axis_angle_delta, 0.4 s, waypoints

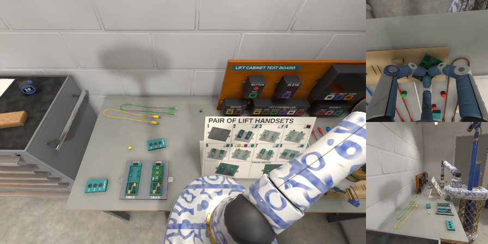R 223 -450 20, 0 1 -100, 56 83 1, 7, tips 0 -11 132, 10 6 132, -10 6 132. Base. Camera 12 151 793, 58 0 -82, 0 -100 0

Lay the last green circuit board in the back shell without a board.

position: 0.5 1.4 3.9; rotation: 0.44 -0.69 -0.57 0.2; gripper: 0.0; thumb: 0.0 0.5 -0.2; index: -0.7 -0.4 -0.4; middle: 0.7 -0.4 -0.4
base: 0.0 0.0 0.0
